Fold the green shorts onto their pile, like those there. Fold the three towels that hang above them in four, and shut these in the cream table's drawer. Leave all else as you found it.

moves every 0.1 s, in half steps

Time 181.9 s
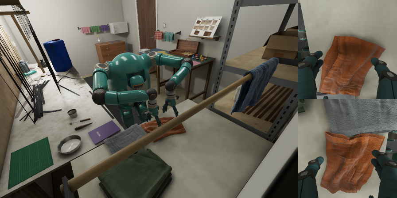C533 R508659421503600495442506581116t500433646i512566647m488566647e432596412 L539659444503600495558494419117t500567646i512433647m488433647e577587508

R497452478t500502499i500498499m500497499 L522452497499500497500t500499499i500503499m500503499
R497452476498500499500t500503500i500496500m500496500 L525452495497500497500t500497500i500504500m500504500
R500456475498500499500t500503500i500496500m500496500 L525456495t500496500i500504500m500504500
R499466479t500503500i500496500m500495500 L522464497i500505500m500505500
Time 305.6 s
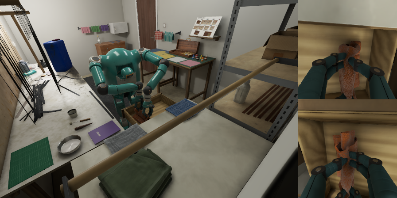C533 R475688500493599484573516567001t500491643i512509645m488510646e412619477 L493688474493599484420485442003t500510644i512491644m488490645e536595538

R528530520496500504500i500484493 L528532520496500507500
R526528518496500504500 L526528518497500506500
R524524519496500504500 L524526519496500504500
R522522517497500503500 L522522517496500504500
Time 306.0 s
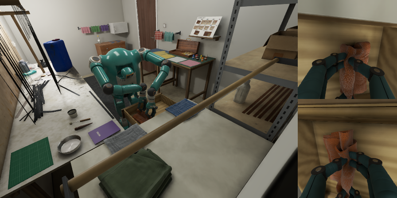C533 R480694504489598482572521566001t500491643i512509645m488510646e420622484 L499694478489598482420480443003t500511644i512491644m488490645e541598543

R521520516497500503500 L523522516497500503500
R519518515497500503500 L519518515497502503500
R518516513497500503500 L519518515499500504500
R516514512497500503500 L516512512
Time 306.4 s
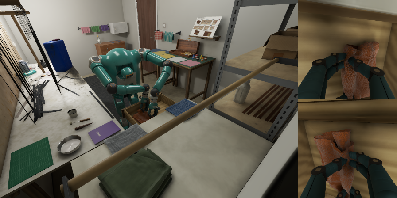C533 R485698507487597480572523566001t500491643i512509645m488510646e426624489 L503698482487597480421477444003t500511644i512491644m488490645e545601547

R513510509 L512510508499500501500
R509506505499500501500 L509506505
L504504504499500501500
R501500501
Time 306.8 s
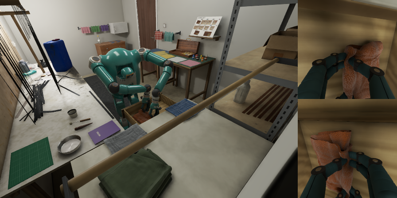C533 R487700509485597479571525566001t500491643i512509645m488510646e429625492 L505700483486597479421476444003t500511644i512491644m488490645e546602549

L500500500
hold
hold
R503502503497500503500 L504502501497500503500
R506504505495500506500 L507504504495500506500
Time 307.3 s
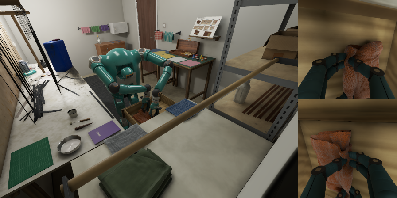C533 R487700509485596478571526565001t500491643i512509645m488510646e429625492 L505700483485596478421475444003t500511644i512491644m488490645e547602550

R507504507495500509500 L507504507495500509500
R507502507496500507500t500516492i500486494m500485493 L507502507495500509500t500481490i500513495
R506502505496500504500t500513494i500489496m500488495 L504502504t500483491i500512495m500513494
Rt500511495i500490496m500490496 L504502501t500483492i500511496m500512495
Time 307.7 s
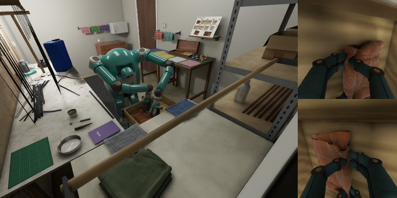C533 R488700510480595475570532564002t500491644i512509645m488510646e434624497 L507700484480595475422469445003t500511644i512492644m488491645e549603554

R501500501499502501500t500507497i500493498m500493497 L501500501499502501500t500488495i500507498m500508497
R501500501t500499500i500501500m500501499 L503500503t500499499i500498500m500499500
R503500503499500501500t500491502i500508501m500507501 L503500503499500501500t500507501i500492502m500492502
R503500503t500493502i500507501m500506501 Lt500507501i500492501
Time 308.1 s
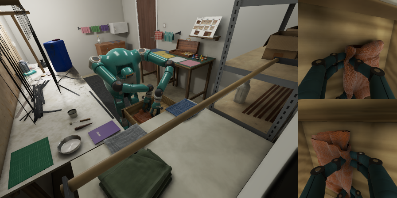C533 R489700510479594474570533564008t500488644i512512646m488513646e435624498 L507700485479594474422468446008t500513644i512488645m488488646e550603554

Rt500489501i500510500m500510500 L501500501t500511501i500489501m500489501
R503500500t500495500i500504500m500505500 L503500503t500506501i500494501m500494501
Rt500494500i500506500m500506500 Lt500506501i500494501m500494500
R503500503 Lt500503500i500497500
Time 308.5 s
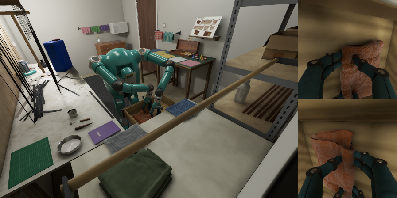C533 R489700511479594474570533564024t500479646i512520646m488520647e435624498 L508700485479594474422468446026t500522646i512479647m488479647e550603555

R501500501 Lt500502500
Rt500497500i500504500m500503500 Lt500503500i500497500m500497500
Rt500497500m500503500 L501500501i500497500
R501500501t500497500i500503500m500503500 Lt500504500i500496500m500497500
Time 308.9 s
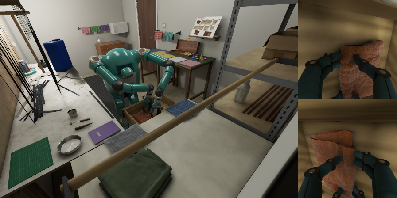C533 R489700511479594474570533564032t500475646i512524647m488524647e435624498 L508700485479594474422468446033t500525646i512476647m488476647e550603555

Rt500496500i500503500m500504500 L503500503i500496500m500497500
R503498503i500503500 Lt500503500m500497500
Rt500496500i500504500m500504500 L504500501t500504500i500496500m500496500
R503498503m500503500 L504498501
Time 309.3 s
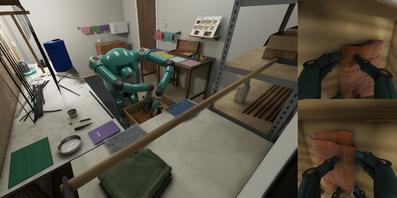C533 R490700511479594474570533564040t500471646i512528647m488528647e436624499 L509700486479594474422468446040t500529646i512472647m488472647e550603555

R506496503501500499500i500503500 L506496503501500499500
R507494504504500496500t500498500m500502500 L506492505503500497500m500498500
R509488505504500496500 L507488507504500496500i500499500
R509484508504500496500 L507484507504500496500
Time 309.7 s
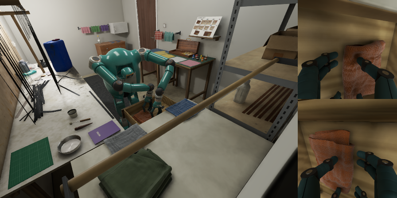C533 R491699512481595476570530564045t500468646i512530647m488530647e436624498 L510699487481595476422470445044t500531646i512470647m488470647e551601556

R509482508503500494500 L509482508504500496500
R509480505503500494500 L510480507503498494500
R509476505505498494500 L509476505504498493500
R507472507505500494500 L506472505505500494500
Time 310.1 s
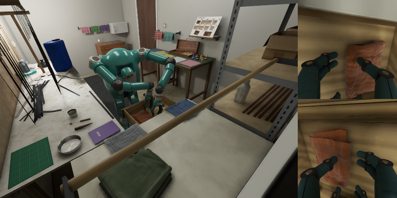C533 R493694514485597478571526565045t500468646i512530647m488531647e435622496 L512694488485596478421475444045t500531646i512470647m488469647e552597556

R507470507505500494500 L507468504505500494500
R507466504505500494500 L507466504505500494500
R507460504504500493500 L507460504507500493500
R507456504504500493500 L506456505507500493500e500462494
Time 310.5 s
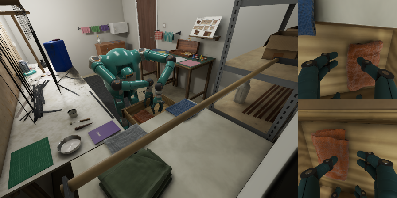C533 R495687515490598482572520566045t500468646i512530647m488531647e434619493 L514687489490598482420481443045t500531646i512470647m488469647e552592556

R504452504505500494500 L504450504504500493500e500458497
R504450504505500494500 L506450503504500493500
R506444503504500493500 L506444503505500494500
R504448504505500494500 L504448504505498494500
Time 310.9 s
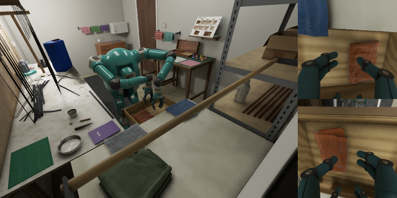C533 R496676516495599485573514567045t500468646i512530647m488531647e433615490 L515676490495599485419487442045t500531646i512470647m488469647e553583556

R503466503 L501466501
L500488500501500499500
hold
hold
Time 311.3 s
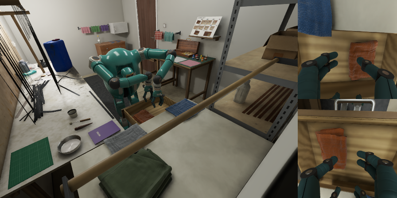C533 R497671516496599487573512567045t500468646i512530647m488531647e432613489 L515671490497599487419490442045t500531646i512470647m488469647e552580556

R501494496 L501494496
R502488491501500499500 L502488491501500499500
R505478483503500497500 L505478483
R507470474 L507470474503500497500
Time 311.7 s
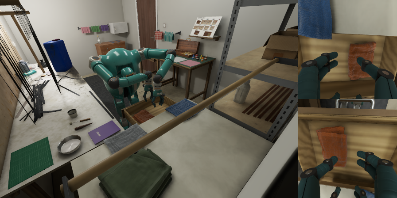C533 R497668514498599488573510567045t500468646i512530647m488531647e432612487 L516668488498599487419491442045t500531646i512470647m488469647e552579555

R510464466501500496500 L510464466503500497500
R511464458503500494500 L512464460503500497500
R513470453504498496500 L515470454504500496500
R516478447503498497500 L516478450504500496500
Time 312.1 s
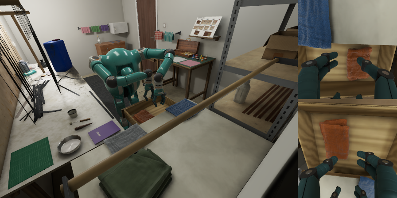C533 R500661504501599490573506568045t500468646i512530647m488531647e430607484 L519661479500600490419495442045t500531646i512470647m488469647e548577550

R517484445503500497500 L518484444501500496500
R518486441503500497500 L519486439501500496500
R521490435503500497500 L521488435501498496500
R522492434501500496500 L523490432501498496500
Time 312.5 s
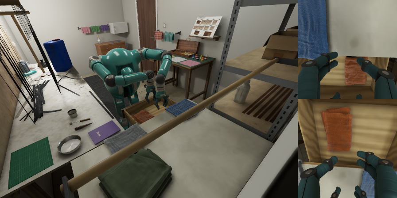C533 R505658491503600492573503568045t500468646i512530647m488531647e429604482 L523658465503600492419497441045t500531646i512470647m488469647e541579542

R521494435501500496500 L523492435501500496500
R520496442 L520496442503500497500
R513498458501500499500 L515498457
R509500475 L510500474
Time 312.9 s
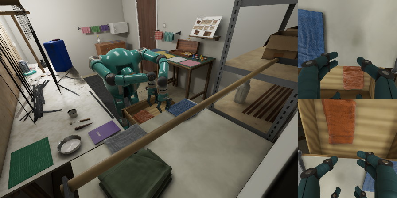C533 R508658480505600493573501568045t500468646i512530647m488531647e431602483 L527657455504600494419500441045t500531646i512470647m488469647e529584532

R505500488 L508498488
hold
L501500499
hold
